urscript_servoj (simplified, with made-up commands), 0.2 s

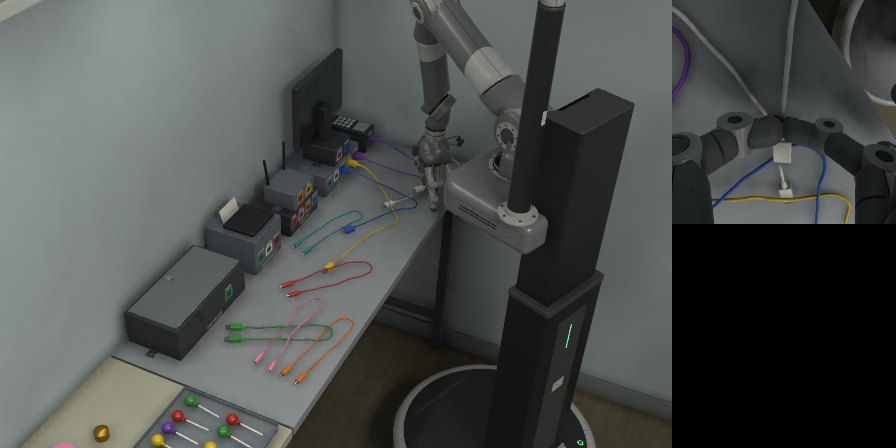R joints 3 56 -21 115 -110 -26 -50, 483 -161 33, 2 4 -100, -94 35 0, 0, tips 0 -13 158, 30 96 175, 0 8 160, -30 99 174. Torso joints 897. Base. Camera -971 1521 1523, 60 -54 -60, -66 -75 1
servoj([0.0523, 0.9723, -0.3722, 2.0127, -1.9246, -0.4534, -0.8695])
rq_move(255)
set_thumb([0.000, -0.013, 0.158])
set_index([0.030, 0.096, 0.175])
set_middle([0.000, 0.008, 0.160])
set_ring([-0.030, 0.099, 0.174])
set_torso([0.897])
set_base([0.000, 0.000, 0.0000])

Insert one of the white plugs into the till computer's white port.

servoj([0.1030, 0.9228, -0.3685, 2.0099, -1.9654, -0.5309, -0.8373])
rq_move(254)
set_thumb([0.000, -0.008, 0.155])
set_index([0.030, 0.095, 0.176])
set_middle([0.000, 0.000, 0.155])
set_ring([-0.030, 0.095, 0.176])
set_base([0.000, 0.000, 0.0003])
